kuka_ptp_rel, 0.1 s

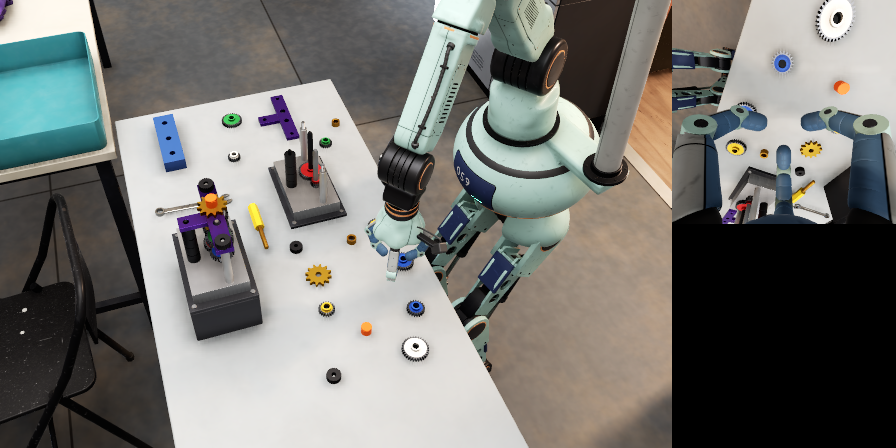R joints -23 24 115 -6 34 40, 388 173 103, 0 -1 -100, 98 -20 0, 41, tips 0 -29 133, 25 14 133, -25 14 133. Torso joints 275. Base. Camera 899 843 1147, -33 -58 -75, -87 49 1

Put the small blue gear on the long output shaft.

PTP_REL {A1 -2.08, A2 1.83, A3 -0.34, A4 -0.75, A5 -1.32, A6 2.80}
GRIP(41.3)
